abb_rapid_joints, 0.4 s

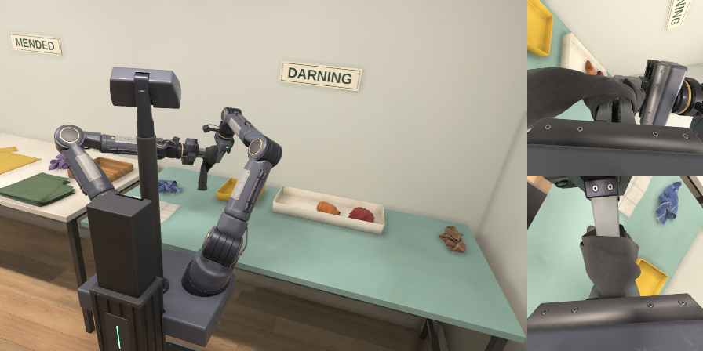R joints -10 30 35 70 -24 78 -86, 493 11 332, 16 34 -93, 76 56 33, 19. L joints 63 26 95 120 -159 -1 -173, 469 28 356, 63 -76 -17, -14 -33 93, 8. Torso joints 458. Base. Camera -791 -537 861, 89 23 -40, 28 -96 8
T_ROB_R: MoveAbsJ [-10.1,30.5,35.5,69.7,-23.8,78.3,-85.7], vmax, fine, tool0;
T_ROB_R: g_MoveTo 19.4;
T_ROB_L: MoveAbsJ [63.0,26.2,95.0,119.9,-158.8,-0.8,-173.4], vmax, fine, tool0;
T_ROB_L: g_MoveTo 8.4;
Set_torso [457.9];
Set_base [0.0,0.0,0.0];

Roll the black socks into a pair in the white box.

T_ROB_R: MoveAbsJ [-10.0,30.5,35.5,69.7,-23.8,78.3,-85.8], vmax, fine, tool0;
T_ROB_R: g_MoveTo 13.1;
T_ROB_L: MoveAbsJ [62.5,26.2,94.5,119.9,-158.8,-0.5,-173.4], vmax, fine, tool0;
T_ROB_L: g_MoveTo 9.4;
Set_base [0.0,-0.1,0.0];
